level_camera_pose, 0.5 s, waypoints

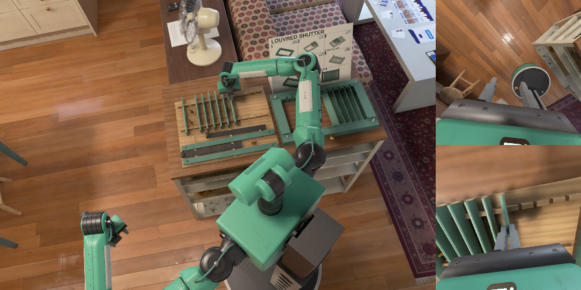R -74 1442 1029, 0 100 -1, 99 0 15, 6. L -490 1235 272, 0 100 0, 68 0 73, 52. Base. Camera 1504, -9 88 46, 100 10 0
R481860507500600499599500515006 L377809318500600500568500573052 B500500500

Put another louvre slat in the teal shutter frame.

R498844506500600499599500516000 L378809318500600500568500573052 B500499500
